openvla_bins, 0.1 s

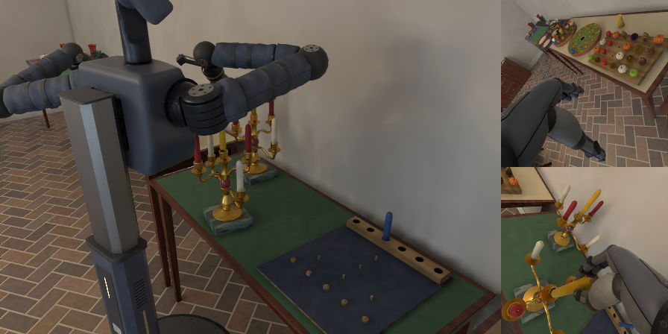R -99 -197 1359, 1 91 42, 43 -38 82, 14, tips 16 30 124, 24 58 125, 5 60 125, -10 42 56, -22 42 51. L -630 -277 1616, 3 89 45, 19 44 -88, 96, tips 15 12 123, 21 -106 124, 4 -106 125, -13 -107 122, -28 -104 102. Camera 889, -3 -89 -45

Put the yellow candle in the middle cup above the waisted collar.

128 130 130 129 128 127 1 128 128 128 128 128 128 128 128 128 128 128 128 128 128 128 128 128 128 128 128 128 255 128 128 128 128 128 128 128 128 128 128 128 128 128 128 128
